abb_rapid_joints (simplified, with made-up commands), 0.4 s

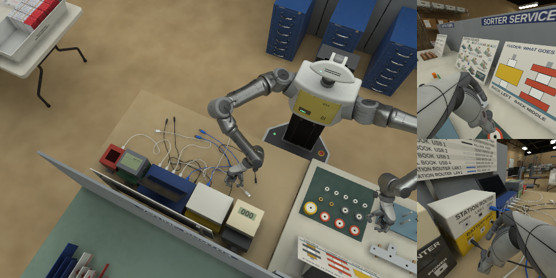R joints 97 52 -113 114 -139 78 0, 642 -225 93, 58 24 -78, 38 -93 0, 13, tips 16 30 122, 18 72 124, 6 47 80, -11 43 71. L joints 116 104 -123 121 -127 54 -55, 559 459 223, 46 -27 -85, -50 -87 0, 12, tips 16 -31 122, 18 -71 123, 7 -47 80, -11 -43 71. Torso joints 685. Base. Camera 1136 -30 1838, -36 -24 -90, -46 89 -5
T_ROB_R: MoveAbsJ [96.7,52.2,-112.7,114.1,-139.4,77.9,0.3], v10, fine, tool0;
T_ROB_R: g_MoveTo 13.0;
T_ROB_R: Set_thumb [16.4,30.4,121.8];
T_ROB_R: Set_index [18.1,72.0,124.0];
T_ROB_R: Set_middle [6.3,47.3,79.5];
T_ROB_R: Set_ring [-10.7,43.4,70.9];
T_ROB_L: MoveAbsJ [115.9,104.4,-122.8,121.2,-126.6,54.2,-55.2], v10, fine, tool0;
T_ROB_L: g_MoveTo 11.8;
T_ROB_L: Set_thumb [16.5,-31.2,122.4];
T_ROB_L: Set_index [17.8,-71.2,123.2];
T_ROB_L: Set_middle [6.9,-47.2,79.9];
T_ROB_L: Set_ring [-10.7,-43.5,70.9];
Set_torso [684.5];
Set_base [0.0,0.0,0.0];

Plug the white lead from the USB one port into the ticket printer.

T_ROB_R: MoveAbsJ [96.4,57.8,-115.9,119.7,-155.9,60.2,-9.3], v100, fine, tool0;
T_ROB_R: g_MoveTo 12.8;
T_ROB_R: Set_thumb [16.6,31.0,121.8];
T_ROB_R: Set_index [18.0,71.6,123.9];
T_ROB_R: Set_middle [6.2,47.5,79.9];
T_ROB_R: Set_ring [-10.7,43.9,70.9];
T_ROB_L: MoveAbsJ [115.9,104.3,-122.8,121.1,-126.6,54.2,-55.2], v10, fine, tool0;
T_ROB_L: g_MoveTo 11.6;
T_ROB_L: Set_thumb [16.7,-31.2,122.5];
T_ROB_L: Set_index [17.8,-71.0,123.1];
T_ROB_L: Set_middle [6.9,-47.4,80.2];
T_ROB_L: Set_ring [-11.3,-43.1,70.9];
Set_base [0.1,0.0,0.0];
